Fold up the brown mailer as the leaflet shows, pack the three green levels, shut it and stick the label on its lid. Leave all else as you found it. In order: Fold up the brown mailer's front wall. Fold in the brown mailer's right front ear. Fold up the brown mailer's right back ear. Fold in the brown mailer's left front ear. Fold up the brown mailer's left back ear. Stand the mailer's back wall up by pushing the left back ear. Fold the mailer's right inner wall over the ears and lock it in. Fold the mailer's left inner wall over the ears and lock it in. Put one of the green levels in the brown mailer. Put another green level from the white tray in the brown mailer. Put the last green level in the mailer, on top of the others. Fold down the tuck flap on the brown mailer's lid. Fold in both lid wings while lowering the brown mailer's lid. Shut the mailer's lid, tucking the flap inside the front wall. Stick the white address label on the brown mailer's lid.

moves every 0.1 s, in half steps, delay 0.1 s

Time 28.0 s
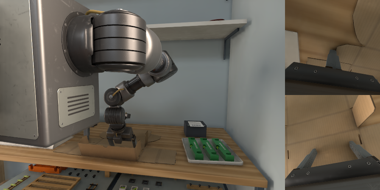C506 R476591468512586550597500477106e518494432 L420592501499600500597501478000e377490474

L521464499
L528462497
L533466495
L537470495
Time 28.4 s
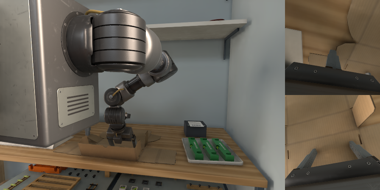C506 R476591468512586550597500477106e518494432 L422585500499600500597501478000e377485474

L541478493
L545486492
L553496491
L558506489
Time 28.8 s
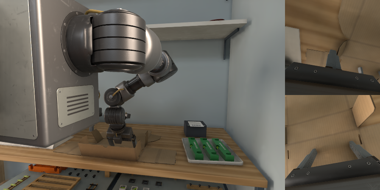C506 R476591468512585551597500477106e518494432 L429579498500600500597500477000e381481473

L560506490503500499500
L562508489507500499500
L563520487510500498500
L560534490510500498500
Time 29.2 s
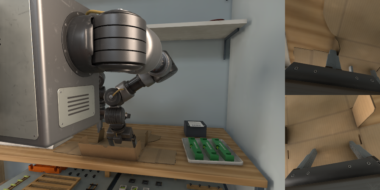C506 R476591468512586550597500477106e518494432 L441580496500600503597501477000e390483471

L548544491508500497500
L535546496
L520542500
L513534501
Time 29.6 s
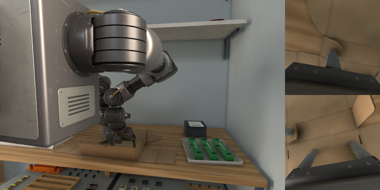C506 R476591468512586550597500477106e518494432 L450588494502600508597500477000e399489468

L505520503
hold
L503510503500500500500
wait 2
L496486505
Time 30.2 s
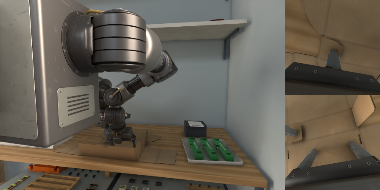C506 R476591468512585551597500477106e518494432 L451591494502600508597500478000e400492467

L489464506e482464511
L475452511e468454516
L465458513e459460516
L460470515e455468517
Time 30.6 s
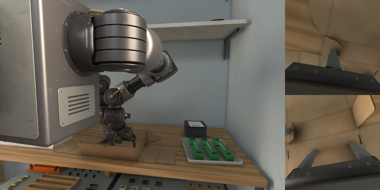C506 R476591468512586550597500477106e518494432 L448584494502600509597500477000e397486469

L460480515
L465488514
L465496513498494499526
L461504513491466500500
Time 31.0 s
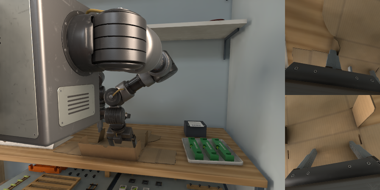C506 R476591468512586550597500477106e518494432 L440579496502600509597500478000e388481472

L454512514484434501540
L464514512487416500540
L481516507491414500540
L492514503496412500540
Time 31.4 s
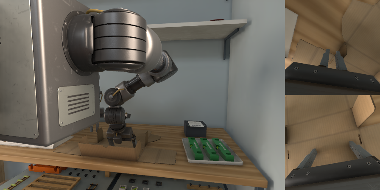C506 R476591468512586550597500477106e518494432 L432580498500600502599499516027e382485473

L498516499497412501540
L500516500500412500532e495524502
L500516500500414500537e499508502
L500516500499412502500e501510498
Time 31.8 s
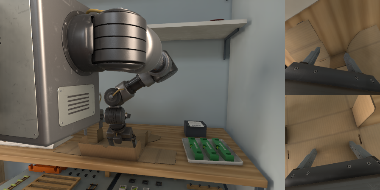C506 R476591468512586550597500477106e518494432 L430582497500600500570500572085e380491474

L500514500499416502500e503510499
L502512501500446500500e498504499
hold
hold
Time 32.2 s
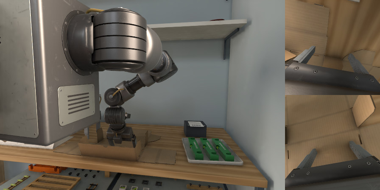C506 R476591468512586550597500477106e518494432 L430585497500600500523500597108e380492473

hold
hold
L536498495
L567494485
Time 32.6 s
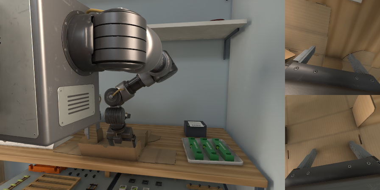C506 R476591468512586550597500477106e518494432 L430585497500600500522500597108e380492473

L556496480
L520500485
L498500490
L495496491e490486502
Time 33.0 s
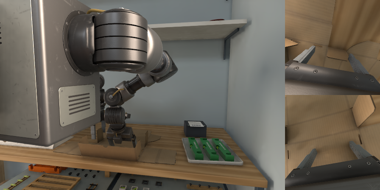C506 R476591468512586550597500477106e517494432 L439583493500600500523500597108e387492472

L499490488e494476504
L498484481497500501500e490474502
L496476476490500502500e497468503
L494472471482500505500e506466501
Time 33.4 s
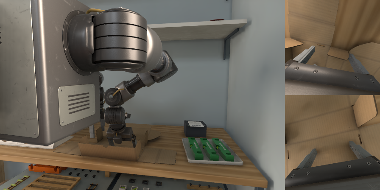C506 R476591468512586550597500477106e518494432 L438580490500600500522499597109e385488473

L491472463480500506500e506470496
L490474456480500506500e501474498
L487484452482500505500e493474501
L487494452488500503500e491482500
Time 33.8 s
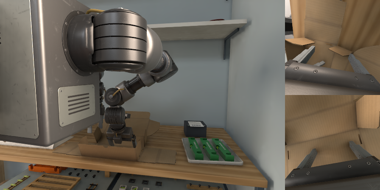C506 R476591468511586550598500478106e518494432 L437573483498599490522510597109e386481472

L487502448490502502500
L487512448488502503500
L487520448485500504500
L488530450485500504500
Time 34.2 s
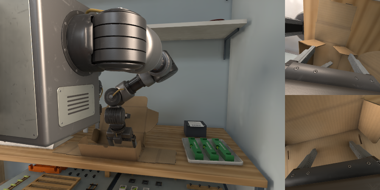C506 R476591468511586550598500478106e518494432 L435571473497599488522513597108e382477473

L490536464495500502500
L492538483505500498500
L495538496
L497536503497502501485
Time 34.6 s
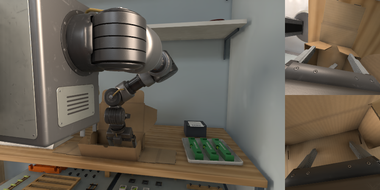C506 R476591468511585551598500478106e518494432 L433573467499600493522507597106e380479473

L499534511
L500534513495500502472
L502530514500500500500
L501528516504500500488
